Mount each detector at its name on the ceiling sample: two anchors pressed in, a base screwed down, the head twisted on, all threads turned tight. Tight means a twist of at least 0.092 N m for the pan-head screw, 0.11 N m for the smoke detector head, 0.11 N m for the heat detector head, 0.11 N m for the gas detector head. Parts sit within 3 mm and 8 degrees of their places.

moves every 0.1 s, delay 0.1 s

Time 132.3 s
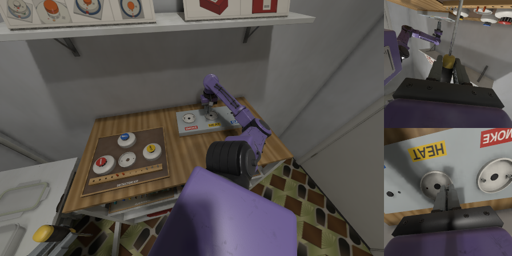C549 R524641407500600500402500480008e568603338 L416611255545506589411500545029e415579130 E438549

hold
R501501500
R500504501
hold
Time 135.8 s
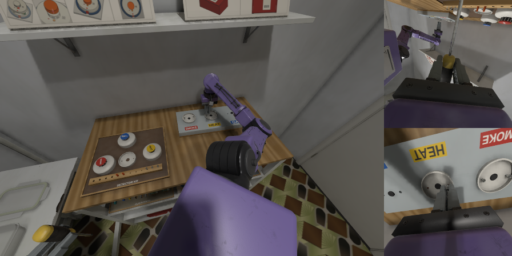C549 R524640407500600500402500480008e569603338 L416611255545506589411500545029e415579131 E438549

hold
hold
R500500500
R500498500
R499498501
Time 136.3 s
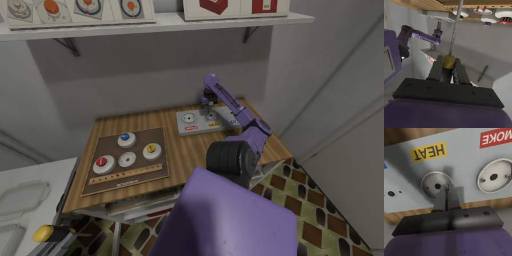C549 R524640407500600500402500480008e568603338 L416611255545506589411500545029e415579131 E438549

hold
R499501501
R499504500
hold
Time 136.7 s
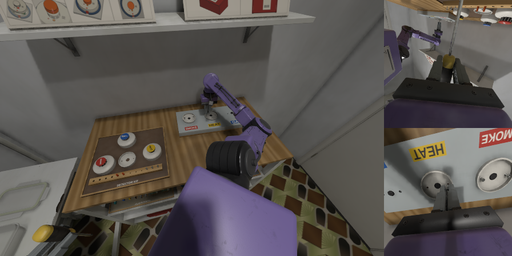C549 R524640407500600500402500480008e568602338 L416611255545506589411500545029e415579131 E438549

R500503500
hold
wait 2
R501502500
R501504499
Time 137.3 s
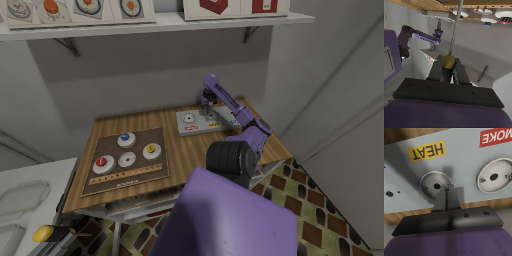C549 R524641407500600500402500480008e568603338 L416611255545506589411500545029e415579131 E438549

R501504499
hold
hold
R501504500
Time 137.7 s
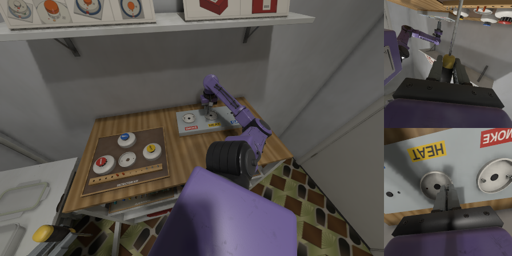C549 R524641407500600501402500480008e568603338 L416611255545506589411500545029e415579131 E438549

hold
hold
R501501500
R501498500
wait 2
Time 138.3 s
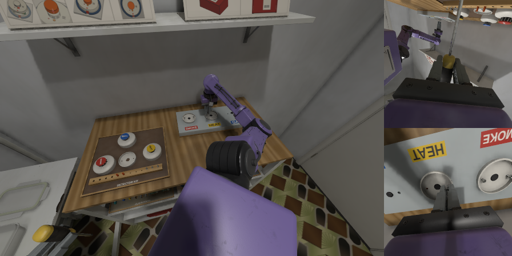C549 R524641407500600500402500480008e569603338 L416611255545506589411500545029e415579131 E438549

R500501500
R500504500
hold
hold
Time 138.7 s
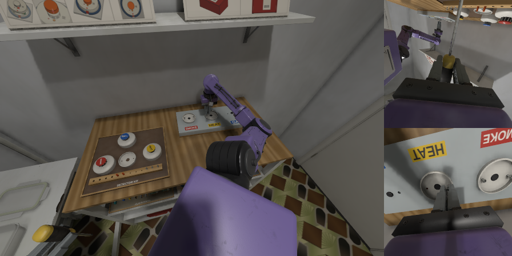C549 R524641407500600500402500480008e569603338 L416611255545506589411500545029e415579131 E438549

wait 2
R500501500
R500498500
R501498500
R501498501
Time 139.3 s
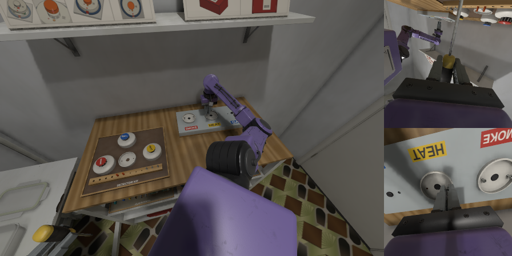C549 R524641407500600500402500480008e569602338 L416611255545506589411500545029e415579131 E438549

R501501500e498503500
R501504500e497505499
R501505500
hold
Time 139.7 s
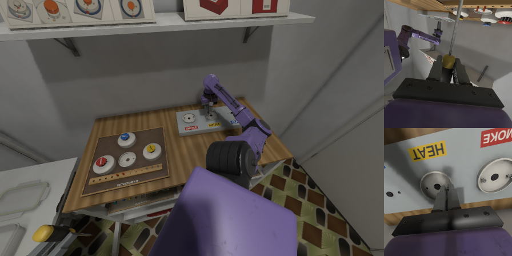C549 R524641407500600500402500480008e568603338 L416611255545506589411500545029e415579131 E438549

hold
hold
R501501500
R501498500
hold
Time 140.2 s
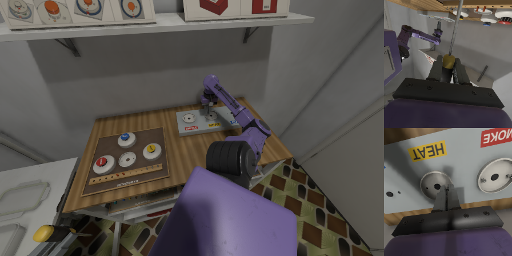C549 R524641408500600500402500480008e568604338 L416612255545506589411500545029e415579131 E438549

hold
R501501499
R501504499
R501505499
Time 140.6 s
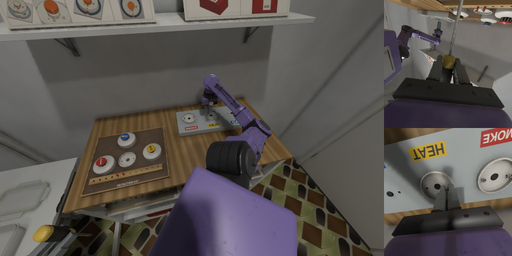C549 R524641407500600500402500480008e568603338 L416611255545506589411500545029e415579131 E438549

hold
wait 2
R500501500
R500498500
R500498501
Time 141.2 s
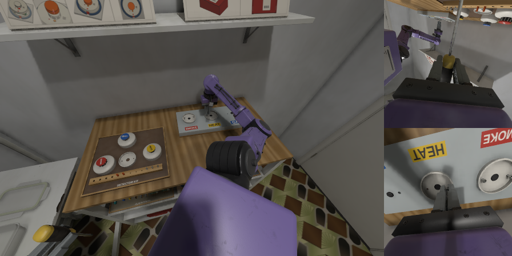C549 R524641407500600501402500480008e569603338 L416612255545506589411500545029e415579131 E438549

hold
R499501501
R499504500
R500505500
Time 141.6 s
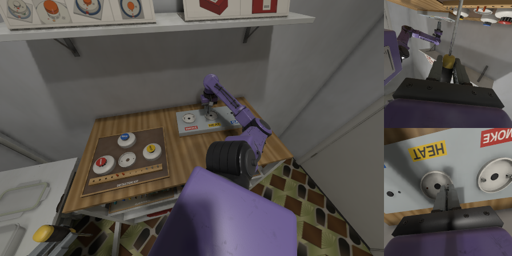C549 R524641407500600500402500480008e568603338 L416611255545506589411500545029e415579131 E438549

hold
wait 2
R500501500
R500498500
R500498499
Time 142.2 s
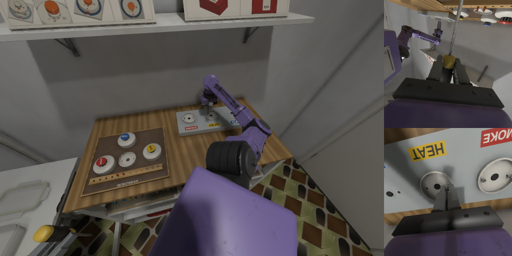C549 R524641408500600501402500480008e568603338 L416611255545506589411500545029e415579131 E438549

R501498498
R501501498
R500504498e499506498
R500505500
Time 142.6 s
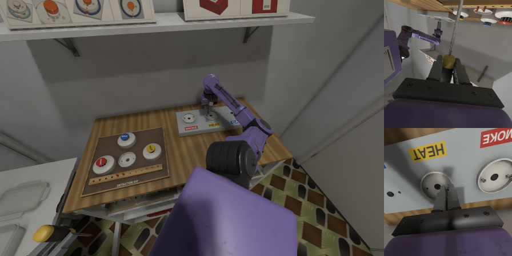C549 R524641407500600500402500480008e569602338 L416611255545506589411500545029e415579131 E438549

hold
hold
hold
R500501500
R500498500
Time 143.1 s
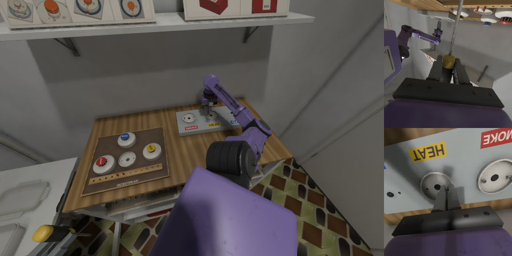C549 R524641407500600500402500480008e568603338 L416611255545506589411500545029e415579131 E438549

R499498501
hold
R499501501
R499504500
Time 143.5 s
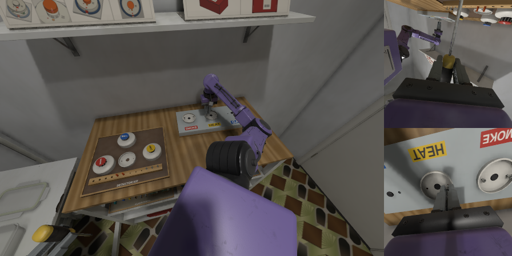C549 R524640407500600500402500480008e568603338 L416611255545506589411500545029e415579130 E438549

R500505500
hold
hold
hold
